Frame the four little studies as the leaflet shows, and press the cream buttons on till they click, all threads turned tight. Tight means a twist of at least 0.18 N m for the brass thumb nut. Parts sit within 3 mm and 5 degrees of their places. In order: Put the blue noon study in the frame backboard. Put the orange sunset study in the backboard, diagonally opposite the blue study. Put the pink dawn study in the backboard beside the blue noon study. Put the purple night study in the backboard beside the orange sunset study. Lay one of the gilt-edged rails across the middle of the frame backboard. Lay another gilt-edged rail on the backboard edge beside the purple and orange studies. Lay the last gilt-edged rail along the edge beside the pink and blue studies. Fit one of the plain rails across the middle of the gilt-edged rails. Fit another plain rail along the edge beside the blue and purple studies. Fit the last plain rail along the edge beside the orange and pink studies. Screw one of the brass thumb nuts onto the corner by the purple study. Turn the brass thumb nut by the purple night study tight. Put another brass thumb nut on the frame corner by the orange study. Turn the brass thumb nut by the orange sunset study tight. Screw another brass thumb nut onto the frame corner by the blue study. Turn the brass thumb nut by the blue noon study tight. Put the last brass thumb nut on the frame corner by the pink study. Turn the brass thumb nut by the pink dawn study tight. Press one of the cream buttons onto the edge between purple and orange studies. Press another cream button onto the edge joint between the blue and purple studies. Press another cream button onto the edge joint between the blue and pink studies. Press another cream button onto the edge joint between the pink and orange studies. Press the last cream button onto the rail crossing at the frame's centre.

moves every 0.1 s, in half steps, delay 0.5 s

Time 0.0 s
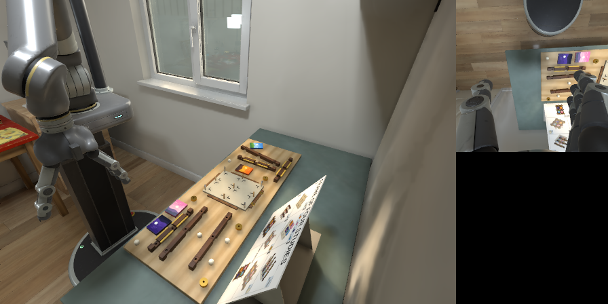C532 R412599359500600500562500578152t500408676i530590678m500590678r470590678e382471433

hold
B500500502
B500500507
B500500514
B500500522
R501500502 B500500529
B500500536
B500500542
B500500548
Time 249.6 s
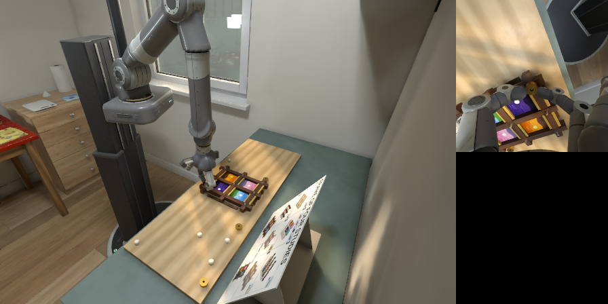C532 R477667446500600500462500593017t500478658i530626655m500519661r470626656e468500452

R498502501500608500500
R498502501500608500500
R498502501500608500500
R498502501502606499500
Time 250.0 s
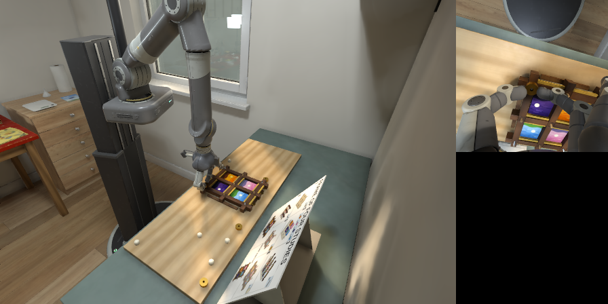C532 R477667446500600500545500590017t500478658i530626655m500519661r470626656e468500453

R500502503502606499500
R500502503500608500500
R500502503500608500500
R500502503500608500500
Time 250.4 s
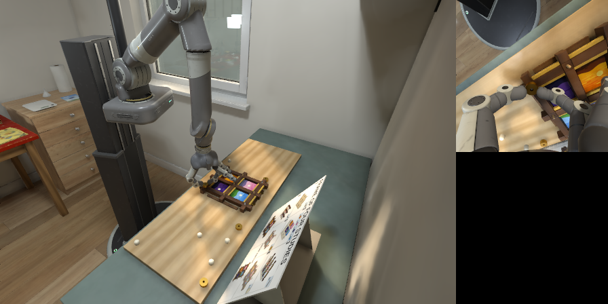C532 R477667446500600500596501527018t500478658i530626655m500519661r470626656e469500453

R500504503500606500500e516504521
R501504504500606500500e527506540
R501502504500610500500e528506544
R503502503500602500500
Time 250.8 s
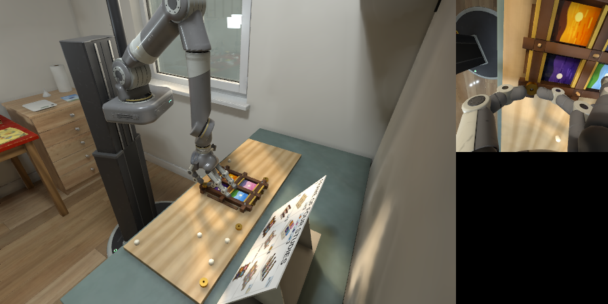C532 R477667446500600500585500447017t500478658i530626655m500519661r470626656e469500454

R503504503500598500500e518506527
R503504503500598500500e518508527
R503504503500598500500
R501504502501596502500e522512537
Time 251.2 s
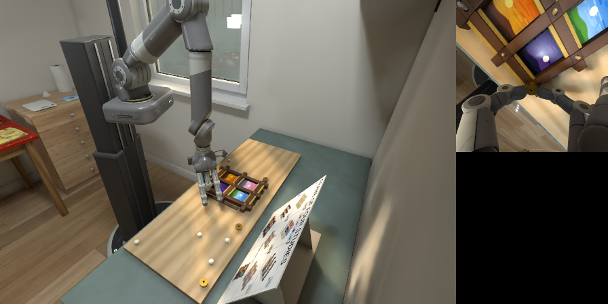C532 R477667446500600500519500402018t500478658i530626655m500519660r470626656e471500458

R501504502503596500500e532516554
R504504502500596500500
R503504500500594500500
R503504500500594500500r500501499
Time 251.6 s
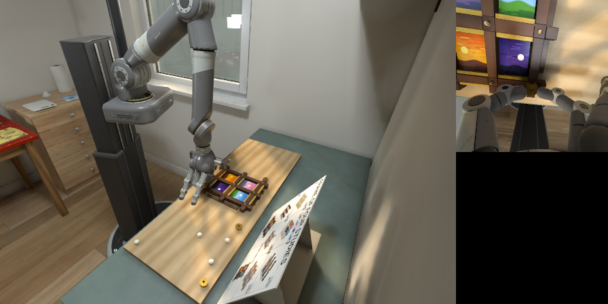C532 R477667446500600500444500417018t500478658i530626655m500519660r470626656e475501464

R503504500500594500500
R503504500500588500500
R503504500500582500500
R503504500501572502500
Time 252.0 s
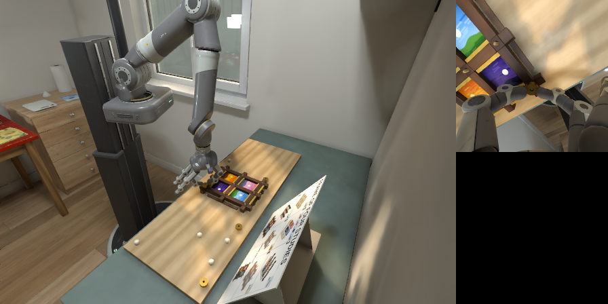C532 R477667446500600500403500476018t500478658i530626655m500519660r470626656e479503472

R503504500501562502500
R502504499500548500500
R501504502500536500500
R503504500500522500500
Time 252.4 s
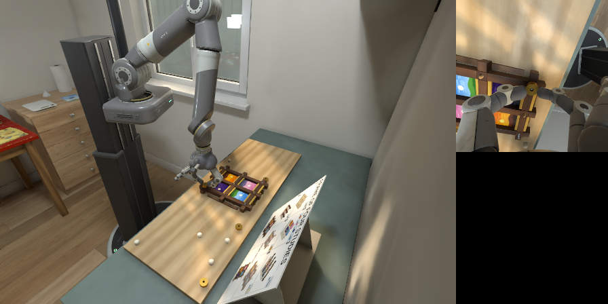C532 R477667446500600500411501545018t500478658i530626655m500519660r470626655e480503474

hold
hold
R502504499500526500500
R502504499500554500500
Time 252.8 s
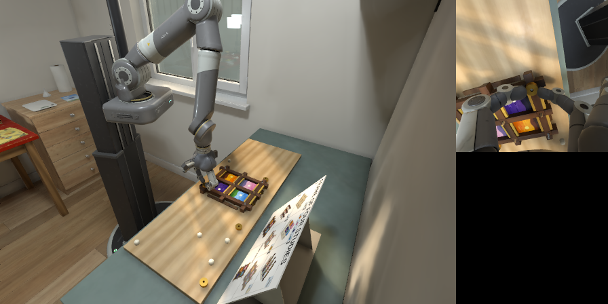C532 R477667446500600500442500581018t500478658i530626655m500519660r470626655e480504475

R500504500500564500500
R500504500500560500500
R502504499500536500500
hold
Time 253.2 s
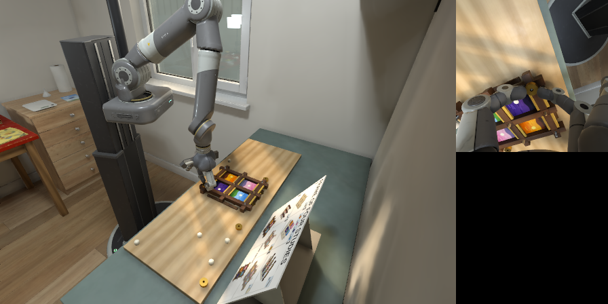C532 R477667446500600500450500587018t500478658i530626655m500519660r470626655e481504475

hold
R502504499500516500500
R502504499500532500500
R500504500501536502500
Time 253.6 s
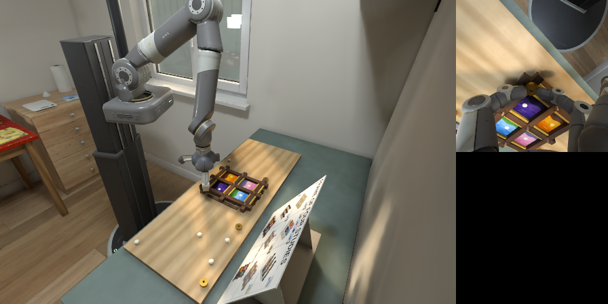C532 R477668446500600500491500600018t500478658i530626655m500519660r470626655e481504476

R500504500501532502500
R500504500500520500500
hold
hold
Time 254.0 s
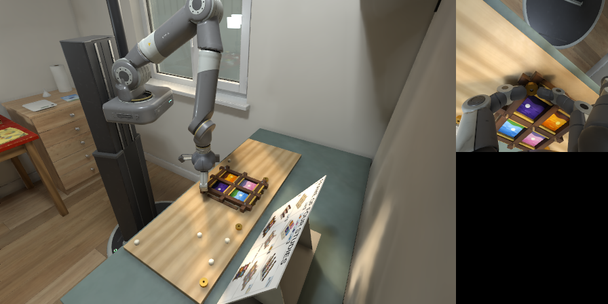C532 R477668446500600499501501600018t500478658i530626655m500519660r470626655e481504476

Rt500506497m500489495
Rt500502499m500496499
Rt500499500m500501500
Rt500498500m500502500
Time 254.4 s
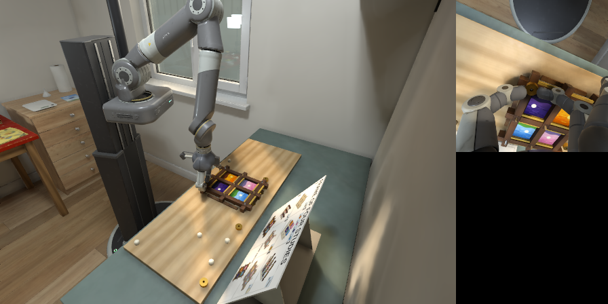C532 R477668446500600500524500597018t500478658i530626655m500519660r470626655e481504477

Rt500497500m500503500
hold
hold
hold
R500498500500496500500i500499501r500499501
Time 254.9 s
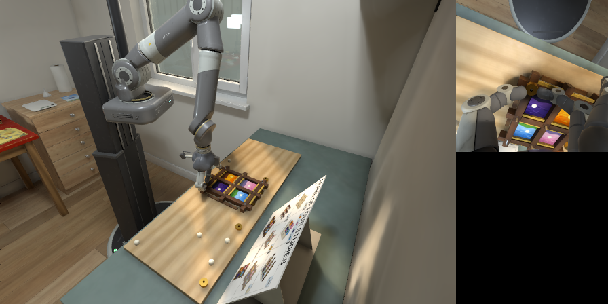C532 R477668446500600499525501597018t500478658i530626655m500519660r470626655e481504477

R500498500500472500500t500501500
R500500500500444500500
R500500500500424500500r500499501
R500500500500410500500
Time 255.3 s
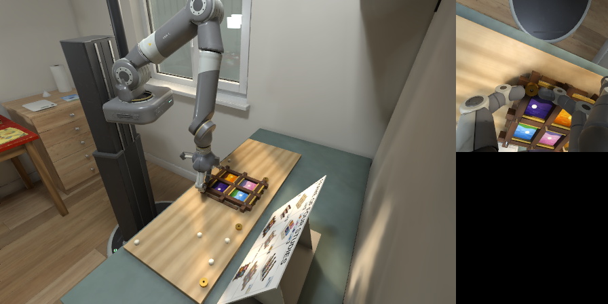C532 R477668446500600500524500597023t500475658i530626655m500522660r470626655e482505477

R498500501500404500500
R498500501500404500500
R500498500500406500500e495496488
R500498500500404500500
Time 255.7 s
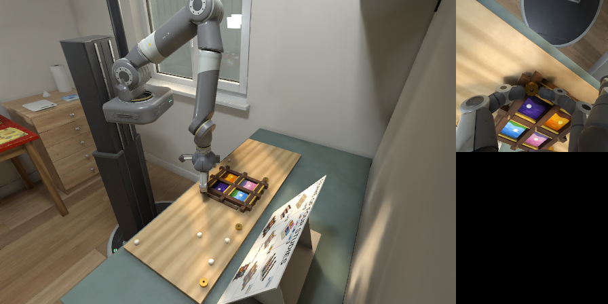C532 R477668446500600500495500600023t500476658i530625656m500522660r470626656e481505476

R499500498500404500500
R500500500500406500500e494498490
R501500502500404500500
R500498500500404500500
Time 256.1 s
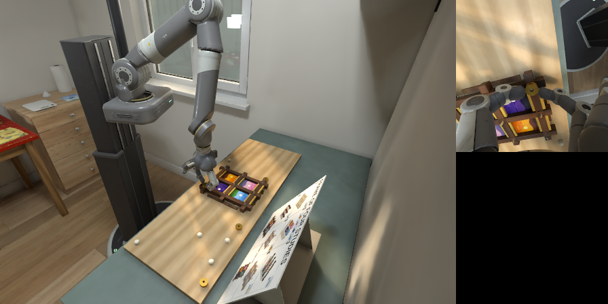C532 R477668446500600500430500572023t500476658i530625656m500522660r470625657e481504476

R499498498500406500500
R500498500500412500500
R500500500500424500500e492496485
R500500500500448500500
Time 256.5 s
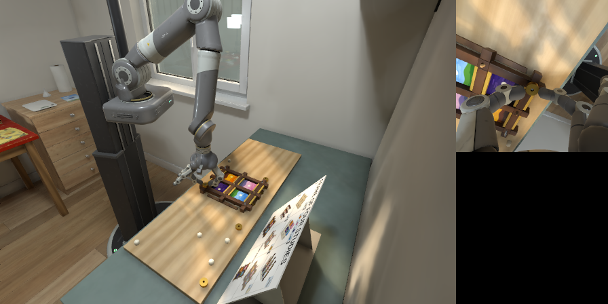C532 R477668446500600500400500506023t500476658i530625656m500522660r470625657e480504473

R500500500500476500500
hold
R500500500
hold
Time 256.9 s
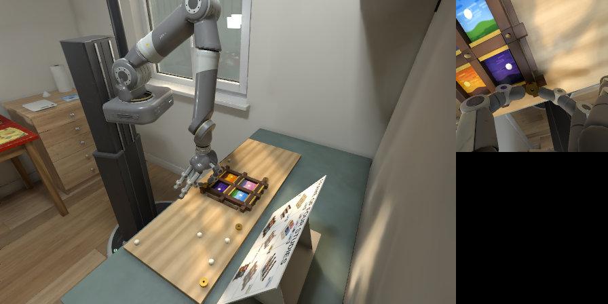C532 R477667446500600500419500441023t500476658i530625656m500522660r470625657e479503472

hold
Rt500505500m500495500
hold
Rt500505500m500495500
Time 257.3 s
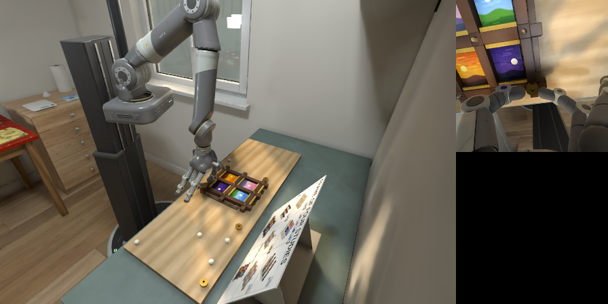C532 R477667446500600500431500428023t500476658i530625656m500522660r470625657e478502470

Rt500499500m500499500
Rt500505496i500496503m500490495r500498502
Rt500510493i500493506m500481489r500494505
Rt500515491i500493506m500475485r500491508
Ri500492506r500492507
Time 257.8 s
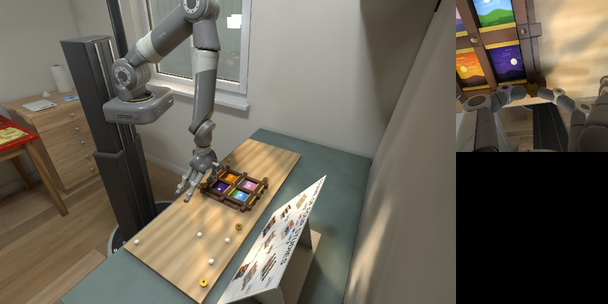C532 R477667446500600500431500428018t500479658i530625656m500520660r470625657e478502470

Rt500516491i500492506m500474485r500492506
Ri500492505m500474484r500492506
Ri500492505r500494504
Ri500492505
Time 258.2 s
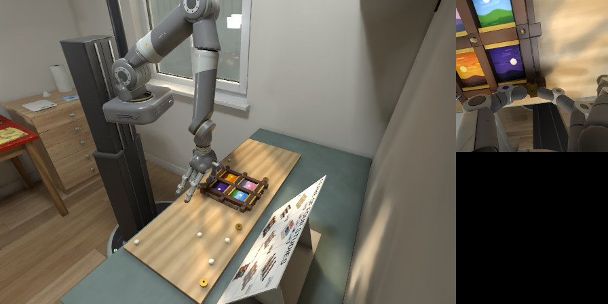C532 R477667446500600500431500428017t500479658i530620660m500520660r470621660e478502470

Ri500492505
Ri500492504
Ri500492504
Ri500493504
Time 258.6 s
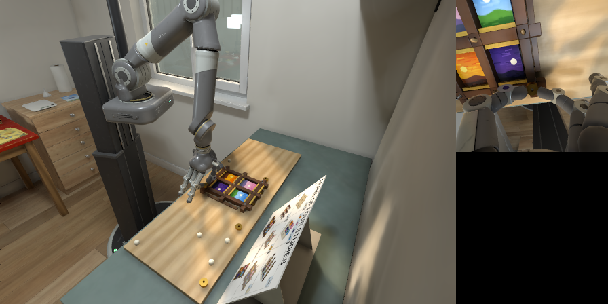C532 R477667446500600500431500428017t500479658i530611667m500520661r470609669e478502470

hold
Ri500512493r500506496
Ri500515492
Ri500515491
